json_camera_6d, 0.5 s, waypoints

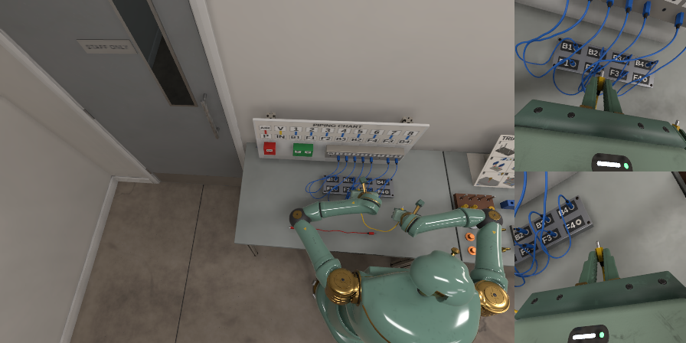R 673 187 1372, 26 -13 96, 94 27 -22, 13. L 479 95 1391, 13 -17 98, 99 6 -12, 13. Base. Camera 1520, -8 -40 -91
{"right": {"position": [0.673, 0.187, 1.372], "rotation": [0.232, -0.953, -0.194, 0.938, 0.273, -0.216], "gripper": 0.013}, "left": {"position": [0.479, 0.095, 1.391], "rotation": [0.040, -0.983, -0.179, 0.991, 0.062, -0.118], "gripper": 0.013}, "base": [0.000, 0.000, 0.000]}

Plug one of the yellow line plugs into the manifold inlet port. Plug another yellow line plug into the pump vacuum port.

{"right": {"position": [0.647, 0.179, 1.363], "rotation": [0.039, -0.986, -0.161, 0.991, 0.058, -0.118], "gripper": 0.000}, "left": {"position": [0.480, 0.095, 1.391], "rotation": [0.031, -0.983, -0.181, 0.992, 0.053, -0.114], "gripper": 0.000}, "base": [0.000, 0.000, 0.000]}
